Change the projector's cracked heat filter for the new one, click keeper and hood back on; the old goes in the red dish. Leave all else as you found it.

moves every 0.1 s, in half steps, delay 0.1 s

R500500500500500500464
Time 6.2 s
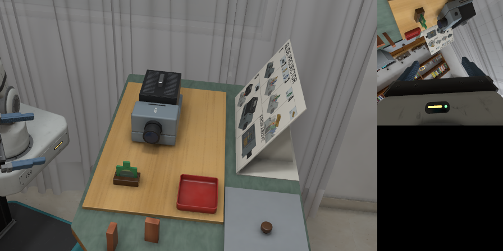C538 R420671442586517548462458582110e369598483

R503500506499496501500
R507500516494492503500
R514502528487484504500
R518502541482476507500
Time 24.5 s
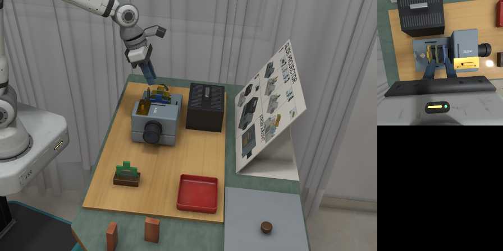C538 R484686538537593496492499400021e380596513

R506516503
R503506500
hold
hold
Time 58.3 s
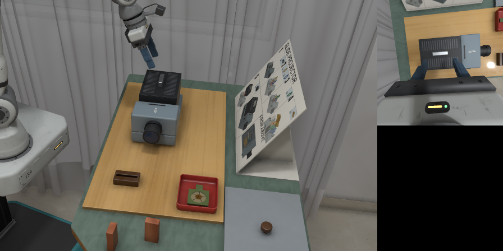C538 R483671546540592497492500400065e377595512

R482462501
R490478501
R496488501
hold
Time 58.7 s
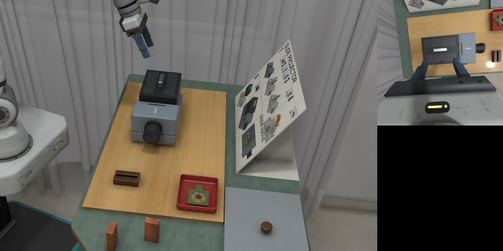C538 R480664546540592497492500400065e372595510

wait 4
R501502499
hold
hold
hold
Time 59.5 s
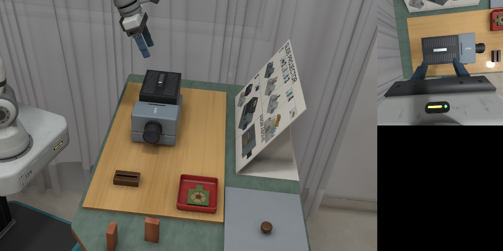C538 R480664546540592497492500400065e372595511

hold
hold
hold
hold
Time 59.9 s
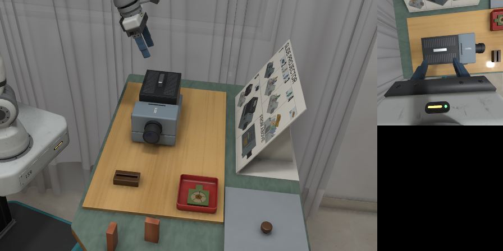C538 R480664546540592496492500400065e372595511

hold
hold
hold
hold
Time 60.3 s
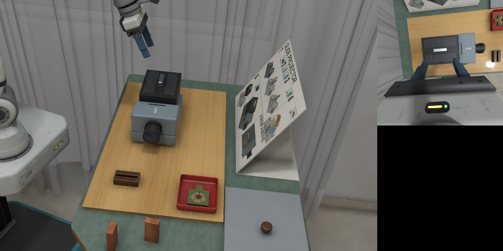C538 R480664546540592496492500400065e372595510

done
